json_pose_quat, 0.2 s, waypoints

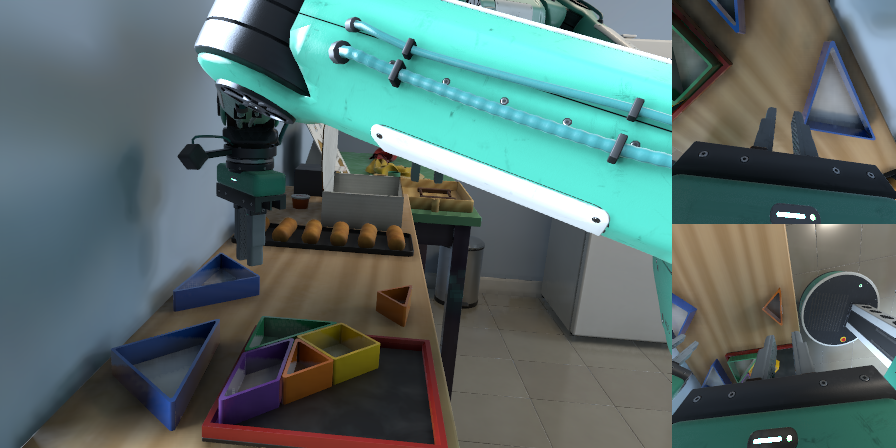R 426 -202 207, 1 1 -100, -97 -25 -1, 20. L 647 -111 83, -1 -1 -100, 83 -55 0, 20. Base. Camera 295 572 325, 31 -92 -25, -94 -33 5
{"right": {"position": [0.426, -0.202, 0.207], "rotation": [0.006, -0.791, 0.612, -0.003], "gripper": 0.020}, "left": {"position": [0.647, -0.111, 0.083], "rotation": [0.002, 0.881, 0.474, -0.005], "gripper": 0.020}, "base": [0.000, 0.000, 0.000]}

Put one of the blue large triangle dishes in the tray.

{"left": {"position": [0.679, -0.132, 0.074], "rotation": [0.007, 0.882, 0.470, 0.003]}}
